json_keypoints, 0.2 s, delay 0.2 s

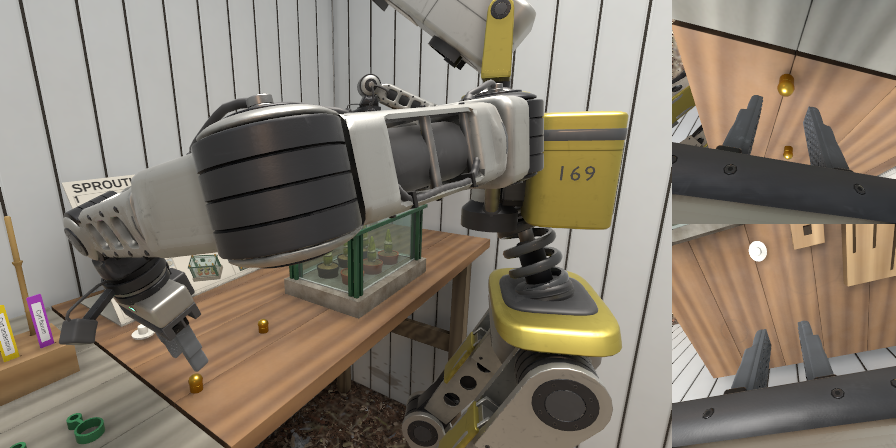R 350 -431 1062, 0 0 -100, 94 -34 0, 29. L 428 321 863, -11 -32 -94, 94 -33 0, 42. Base. Camera 86 687 1156, 31 -92 -25, -95 -31 -2
{"right": {"points": [350.0, -430.4, 1181.8, 326.7, -422.7, 1061.9, 372.5, -439.0, 1061.8]}, "left": {"points": [440.9, 359.6, 975.7, 456.9, 310.6, 862.9, 398.2, 331.1, 862.8]}, "base": [0.0, 0.0, 0.000]}

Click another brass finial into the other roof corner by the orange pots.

{"right": {"points": [350.2, -430.6, 1181.7, 326.7, -422.7, 1061.8, 372.5, -439.0, 1061.6]}, "left": {"points": [439.3, 354.3, 948.0, 455.3, 305.3, 835.3, 396.6, 325.8, 835.2]}, "base": [0.1, 0.0, 0.000]}
